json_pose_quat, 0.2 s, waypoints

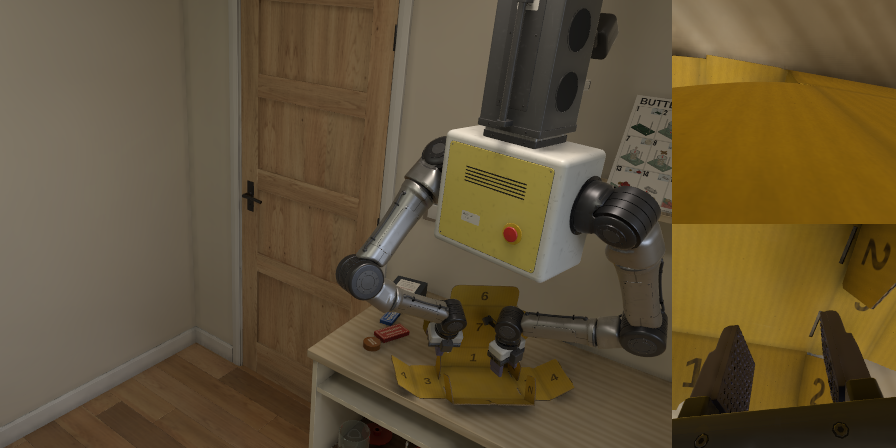R 191 43 87, 24 10 -97, 96 -17 22, 48. L 99 212 89, 25 33 -91, 79 -61 0, 0. Base. Camera -1137 -660 1076, 62 69 -38, 76 -65 6
{"right": {"position": [0.191, 0.043, 0.087], "rotation": [0.041, 0.754, 0.644, 0.124], "gripper": 0.048}, "left": {"position": [0.099, 0.212, 0.089], "rotation": [0.093, -0.876, -0.433, -0.189], "gripper": 0.000}, "base": [0.000, 0.000, 0.000]}

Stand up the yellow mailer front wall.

{"right": {"position": [0.189, 0.014, 0.109], "rotation": [0.059, 0.633, 0.754, 0.165], "gripper": 0.015}, "left": {"position": [0.097, 0.211, 0.084], "rotation": [0.094, -0.877, -0.433, -0.186], "gripper": 0.001}}
